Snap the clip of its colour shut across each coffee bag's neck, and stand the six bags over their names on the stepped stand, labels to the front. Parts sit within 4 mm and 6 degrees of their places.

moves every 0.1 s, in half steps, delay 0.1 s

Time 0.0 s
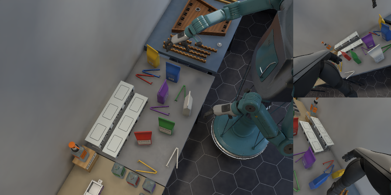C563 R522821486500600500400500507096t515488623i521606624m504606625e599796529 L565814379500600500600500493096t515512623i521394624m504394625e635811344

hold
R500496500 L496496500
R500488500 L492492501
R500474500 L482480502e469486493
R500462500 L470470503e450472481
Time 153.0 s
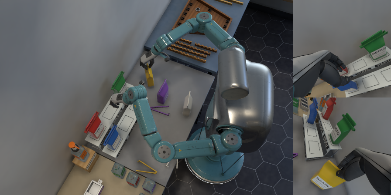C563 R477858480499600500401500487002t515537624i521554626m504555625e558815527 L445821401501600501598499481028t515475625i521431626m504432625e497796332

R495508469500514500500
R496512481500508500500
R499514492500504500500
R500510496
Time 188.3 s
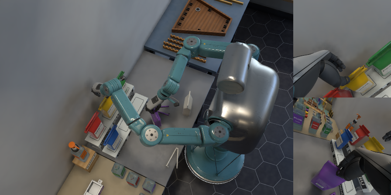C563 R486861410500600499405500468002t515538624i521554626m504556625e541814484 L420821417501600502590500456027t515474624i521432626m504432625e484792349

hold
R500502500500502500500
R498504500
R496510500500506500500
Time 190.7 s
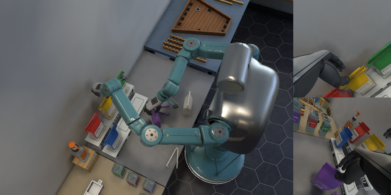C563 R485863409500600498404500473024t515527624i521566625m504565625e541815483 L420821417501600502590500456027t515474624i521432626m504432625e484792349

R497448510502494500500t501500500
R494450517502484500500
R491456527502476500500
R490468535504470500500
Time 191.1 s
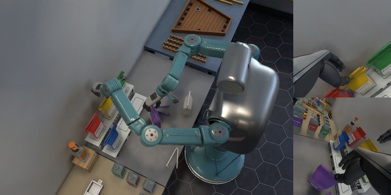C563 R484852413500600500407500463024t515527624i521566625m504566625e541810487 L420821417501600502590500456027t515474624i521432626m504432625e484792349

R490480541504466502500
R488488543504464502500
R487498545504462502500e515496532
R487506545504462502500
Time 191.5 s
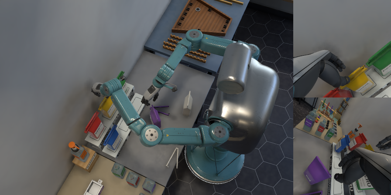C563 R482850422498600502419500441024t515527624i521566625m504566625e544809494 L420821417501600502590500456027t515474624i521432626m504432625e484792349

R490520543504462502500
R490538539504466502500
R490560535504470502500
R493580529504474502500
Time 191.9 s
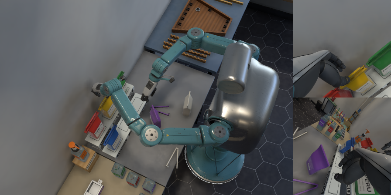C563 R479857430495600504436500423024t515527624i521566625m504566625e547814498 L420821417501600502590500456027t515474624i521432626m504432625e484792349

R495598526502480502500
R496606520502484502500
R496610516502486502500
R497608512502488502500e510552485
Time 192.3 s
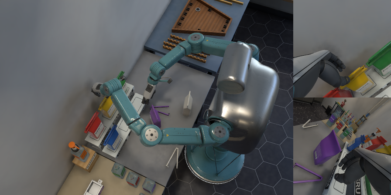C563 R478878434493600504446500416024t515527624i521566625m504566625e549826497 L420821417501600502590500456027t515474624i521432626m504432625e484792349

R499600510500492502500e508544485
R499584508500496500500
R500562504500498500500
R500540500
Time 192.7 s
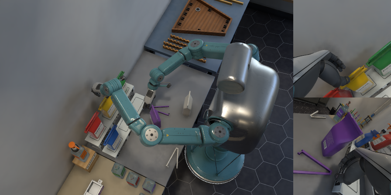C563 R478897436493600504450500413024t515527624i521566625m504566625e551834493 L420821417501600502590500456027t515474624i521432626m504432625e484792349

R500520500
hold
R500502500
hold
hold
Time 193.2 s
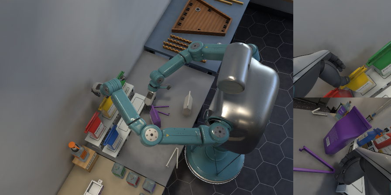C563 R478898436493600504450500413024t515527624i521566625m504566625e551836492 L420821417501600502590500456027t515474624i521432626m504432625e484792349

R500506500
R500514500
R500522498
R500526498
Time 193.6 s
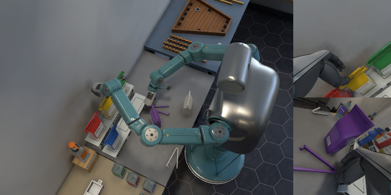C563 R478901436493600504450500413024t515527624i521566625m504566625e551837491 L420821417501600502590500456027t515474624i521432626m504432625e484792349

R500522498
R500516500
R500510500
hold
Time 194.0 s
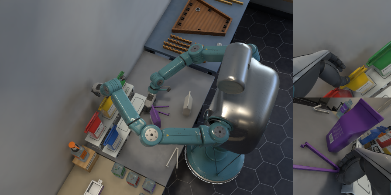C563 R478904436493600504450500413024t515527624i521566625m504566625e551839490 L420821417501600502590500456027t515474624i521432626m504432625e484792349

hold
R502504504502500500500t500502500i500499500m500498500 L502498500500502500500t500503500i500498500m500497500
Rt500504500i500497500m500495500 L506496499500506500500t500508500i500492500m500492500
Rt500504500 L515492495500514500500t500514500i500487500m500486500
Rt500504500i500496500m500495500 L521490494500520500500t500515500i500485500m500486500
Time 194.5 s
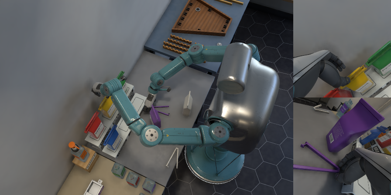C563 R478904436492600504450500413020t516529624i521565625m504563625e551839490 L421820417501600502588500453036t515479624i521427626m504427625e484792347

R500504504502500500500t500504500i500496500m500495500 L527488493500528500500m500490500
Ri500496500m500495500 L533486491500534500500
Rt499504500i500495500m500495500 L537486490500538500500
R502506502t500499500i500499500m500495500 L537486490500538500500
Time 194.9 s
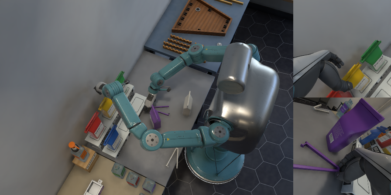C563 R478904436492600505450500413012t516533624i521562626m504557625e551839490 L428818415501600502577501436061t515491624i521415626m504415625e484793341

Rm500495500 L537488490498538500500
R502506504t500501500i500498500m500497500 L539490490498538498500e504496480
R504500504t500507498i500494498m501500499 L539492490500538498500
R505494507t501513496i500490497m501499498 L537492490500538500500
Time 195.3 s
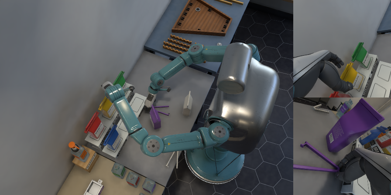C563 R478904436492600505450500413010t515532624i521562626m504552625e552839490 L436815413501600501556500417062t515492624i521415626m504415625e485793336

R505482507t502517495i500488496m501497498 L537496490500538500500
R505466507 L539494490500538500500
R508450505m500498499 L539494488500540498500
R507438507500502500500t503512496 L539496488500540498500
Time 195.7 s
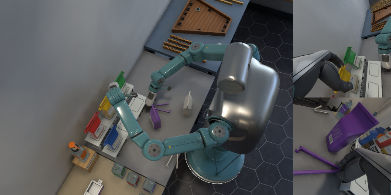C563 R479900437492600505450501413004t514537624i522561626m505550623e552836494 L444814411501600501532500405062t515492624i521415626m504415625e486795333

R506422505498508498500i498487495e497460532 L539498490498538500500
R502410502498512498500e495450530 L539498490498538500500
R500402498498514498500e492446523 L537498490500538500500
R500398498500518498500 L537500490500538500500
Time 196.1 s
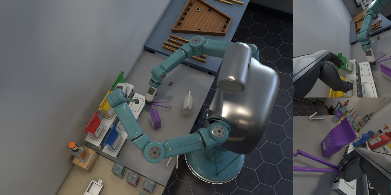C563 R480883438493600505445500417004t513537624i521561626m505550623e551826500 L452813408501600500504500400062t515492624i521415626m504415625e486796332

R498404498498520498500t505512496 L539502488500538500500e500500496
R498412498498524498500 L539502490500538500500
R498426498498526496500 L539504490500538500500
R498436496498528496500 L539508490498538498500
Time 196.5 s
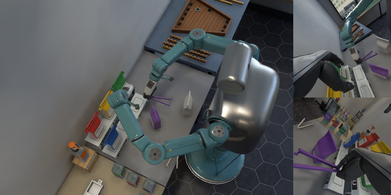C563 R480864437495600505433500426004t514536624i521561626m505550623e550817502 L460813406500600500477500403062t515492624i521415626m504415625e486797331

R496452496496532498500 L537510490500538498500
R496464496496536498500 L539512490500538500500
R496478498496538498500 L539516488500538500500
R496490498496538496500 L539518488500540500500
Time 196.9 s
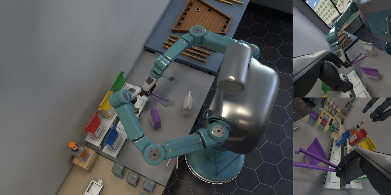C563 R479854437499600503415501447004t514536624i521561626m505550623e549812502 L469816404500600500448500415062t515492624i521415626m504415625e486799331

R496498498494538497500 L537526490500540500500
R496500498494538497500e495492493 L537530492500538500500
R498500498496538498500 L539540490498538500500e500514496
R498500496496536498500 L539550488498538500500
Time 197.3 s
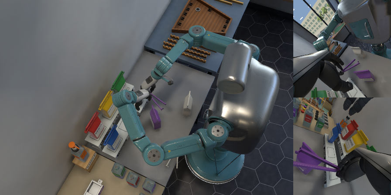C563 R479854436501600500405501469004t514536624i521561626m505550623e548810500 L476821402500600500429500430062t515492624i521415626m504415625e486803331

R498500496496532500500 L537564488500536498500
R498502498496530500500 L535576490500536498500
R498504498496524500500 L535586490500536500500
R498506498498520500500 L535590492500534500500
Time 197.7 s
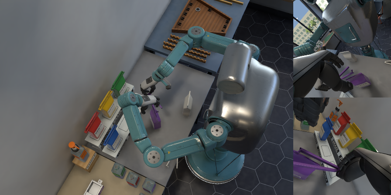C563 R479854435501600497400501491004t514536624i521561626m505550623e546811498 L484835399500600500413500451062t515492624i521415626m504415625e486810329

R498512500498514500500 L529582493500526500500
R500518500498510500500 L521570494500520500500e504524496
R500520500 L510548497
R500516500500502500500t505513496 L504530498
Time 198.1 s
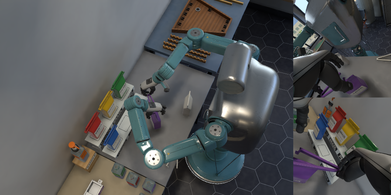C563 R478856435501600495400501501004t514536624i521561626m505550623e546813497 L489851398500600500405500468062t515492624i521415626m504415625e487816329

R500510500 L500514500500500500500
hold
hold
hold
